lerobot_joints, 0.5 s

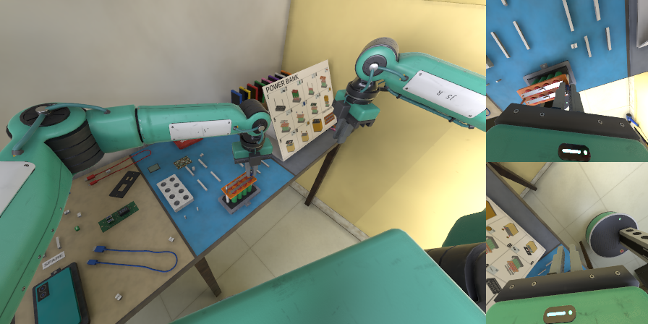R joints 103 83 -88 120 -81 102 -43, 438 -437 213, 0 0 -100, -99 14 0, 11. L joints 94 -7 -99 83 -84 81 -100, 494 -186 91, -1 0 -100, -14 -99 1, 9. Torso joints 590. Base. Camera 130 -30 559, 65 -23 -73, -33 -94 0
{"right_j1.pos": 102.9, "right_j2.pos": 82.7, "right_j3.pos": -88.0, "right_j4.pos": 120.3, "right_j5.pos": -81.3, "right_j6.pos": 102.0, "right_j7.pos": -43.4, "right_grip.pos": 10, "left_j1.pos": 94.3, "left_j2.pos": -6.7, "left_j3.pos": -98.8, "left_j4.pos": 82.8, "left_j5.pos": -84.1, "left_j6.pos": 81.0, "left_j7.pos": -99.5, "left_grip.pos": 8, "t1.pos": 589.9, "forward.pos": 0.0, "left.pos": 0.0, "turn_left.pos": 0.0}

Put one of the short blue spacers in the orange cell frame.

{"right_j1.pos": 102.9, "right_j2.pos": 82.6, "right_j3.pos": -88.0, "right_j4.pos": 120.3, "right_j5.pos": -81.3, "right_j6.pos": 102.0, "right_j7.pos": -43.4, "right_grip.pos": 10, "left_j1.pos": 94.3, "left_j2.pos": -6.9, "left_j3.pos": -98.8, "left_j4.pos": 82.5, "left_j5.pos": -84.1, "left_j6.pos": 81.1, "left_j7.pos": -99.6, "left_grip.pos": 22, "t1.pos": 589.9, "forward.pos": 0.0, "left.pos": 0.1, "turn_left.pos": 0.0}
